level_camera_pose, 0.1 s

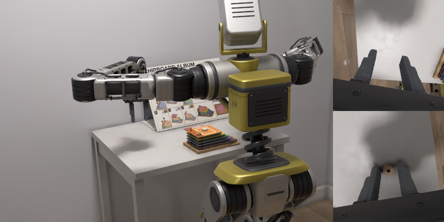R 320 638 1882, 0 100 0, 95 0 32, 29. L -132 509 1631, 0 100 1, 95 0 31, 40. Base. Camera 653, -2 29 96, 100 5 0
R580659720500600500595500532029 L467627658500600501595500531040 B500500500

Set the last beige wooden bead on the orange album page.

R580659720500600500595500532009
